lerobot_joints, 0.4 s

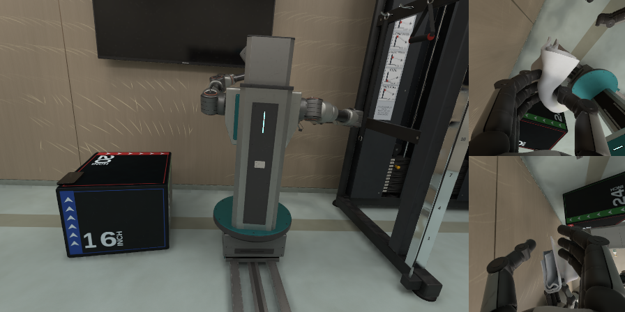R joints 73 61 -84 92 -47 51 20, 585 -201 633, 15 80 -57, -98 19 0, 36, tips 0 -28 145, 23 26 146, 0 26 146, -23 26 146. L joints 103 5 -83 58 -83 104 -92, 593 -14 769, 0 0 -100, -83 -56 0, 16, tips 0 16 145, 23 -15 147, 0 -17 147, -23 -15 147. Torso joints 308. Base. Camera -1216 97 944, 96 2 -29, 4 -100 6
{"right_j1.pos": 73.5, "right_j2.pos": 61.0, "right_j3.pos": -84.3, "right_j4.pos": 92.3, "right_j5.pos": -47.2, "right_j6.pos": 51.0, "right_j7.pos": 19.9, "right_grip.pos": 28, "right_thumb_x.pos": 0.0, "right_thumb_y.pos": -27.6, "right_thumb_z.pos": 144.8, "right_index_x.pos": 23.0, "right_index_y.pos": 26.0, "right_index_z.pos": 146.3, "right_middle_x.pos": 0.0, "right_middle_y.pos": 26.0, "right_middle_z.pos": 146.3, "right_ring_x.pos": -23.0, "right_ring_y.pos": 26.0, "right_ring_z.pos": 146.3, "left_j1.pos": 103.4, "left_j2.pos": 5.4, "left_j3.pos": -82.6, "left_j4.pos": 57.7, "left_j5.pos": -83.2, "left_j6.pos": 104.2, "left_j7.pos": -92.0, "left_grip.pos": 13, "left_thumb_x.pos": 0.0, "left_thumb_y.pos": 16.3, "left_thumb_z.pos": 145.2, "left_index_x.pos": 23.0, "left_index_y.pos": -14.9, "left_index_z.pos": 146.8, "left_middle_x.pos": 0.0, "left_middle_y.pos": -17.3, "left_middle_z.pos": 147.2, "left_ring_x.pos": -23.0, "left_ring_y.pos": -14.9, "left_ring_z.pos": 146.9, "t1.pos": 308.3, "forward.pos": 0.0, "left.pos": 0.0, "turn_left.pos": 0.0}

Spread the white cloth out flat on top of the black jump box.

{"right_j1.pos": 73.5, "right_j2.pos": 61.0, "right_j3.pos": -84.3, "right_j4.pos": 92.4, "right_j5.pos": -47.3, "right_j6.pos": 50.9, "right_j7.pos": 20.0, "right_grip.pos": 29, "right_thumb_x.pos": 0.0, "right_thumb_y.pos": -27.9, "right_thumb_z.pos": 144.9, "right_index_x.pos": 23.0, "right_index_y.pos": 26.4, "right_index_z.pos": 146.4, "right_middle_x.pos": 0.0, "right_middle_y.pos": 26.4, "right_middle_z.pos": 146.4, "right_ring_x.pos": -23.0, "right_ring_y.pos": 26.4, "right_ring_z.pos": 146.4, "left_j1.pos": 103.4, "left_j2.pos": 5.3, "left_j3.pos": -82.6, "left_j4.pos": 57.7, "left_j5.pos": -83.2, "left_j6.pos": 104.2, "left_j7.pos": -92.1, "left_grip.pos": 10, "left_thumb_x.pos": 0.0, "left_thumb_y.pos": 14.2, "left_thumb_z.pos": 145.2, "left_index_x.pos": 23.0, "left_index_y.pos": -13.7, "left_index_z.pos": 145.7, "left_middle_x.pos": 0.0, "left_middle_y.pos": -15.9, "left_middle_z.pos": 146.2, "left_ring_x.pos": -23.0, "left_ring_y.pos": -14.4, "left_ring_z.pos": 146.8, "t1.pos": 308.3, "forward.pos": -1.1, "left.pos": 0.0, "turn_left.pos": 4.1}
